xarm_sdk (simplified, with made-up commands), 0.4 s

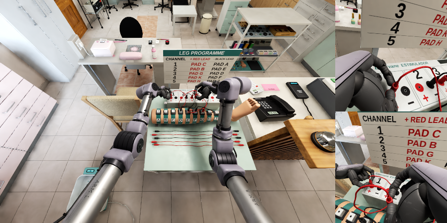R 619 -157 1072, -15 58 -80, 99 5 -15, 0, tips 15 36 108, 22 56 110, 5 46 62, -12 43 55, -28 41 50. L 720 -21 938, -16 -73 -67, -99 7 15, 0, tips 15 -39 109, 22 -60 109, 5 -45 63, -12 -44 56, -28 -41 51. Base. Head 0 60. Camera 227 0 1579, 50 0 -87, 0 -100 0
right.set_servo_cartesian([618.7, -157.4, 1072.4, -169.1, -35.3, 86.6])
right.set_gripper_position(3)
right.move_thumb(14.8, 35.7, 108.4)
right.move_index(21.7, 56.4, 110.1)
right.move_middle(5.0, 45.5, 62.2)
right.move_ring(-11.8, 43.1, 55.1)
right.move_little(-27.9, 40.8, 50.1)
left.set_servo_cartesian([720.4, -21.5, 937.6, 167.1, -46.9, -84.8])
left.set_gripper_position(0)
left.move_thumb(15.0, -39.5, 108.7)
left.move_index(22.0, -59.7, 109.3)
left.move_middle(5.0, -44.9, 62.9)
left.move_ring(-11.8, -43.6, 55.9)
left.move_little(-27.9, -40.8, 50.6)
base.move(0.0, 0.0, 0.0)
head.move(0.1, 60.0)

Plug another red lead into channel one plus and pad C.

right.set_servo_cartesian([618.4, -157.4, 1072.2, -169.1, -35.3, 86.6])
right.set_gripper_position(5)
right.move_thumb(17.3, 44.9, 104.3)
right.move_index(20.7, 46.5, 104.1)
right.move_middle(5.0, 45.5, 62.1)
right.move_ring(-11.8, 43.1, 55.0)
right.move_little(-27.7, 40.8, 50.1)
left.set_servo_cartesian([717.8, -21.5, 925.9, 166.9, -46.8, -84.7])
left.set_gripper_position(2)
left.move_thumb(19.1, -59.4, 94.7)
left.move_index(20.0, -41.6, 97.3)
left.move_middle(5.0, -44.8, 63.0)
left.move_ring(-11.9, -43.5, 56.0)
left.move_little(-27.7, -40.9, 50.7)
base.move(-0.2, -0.1, 0.0)
head.move(0.3, 60.1)
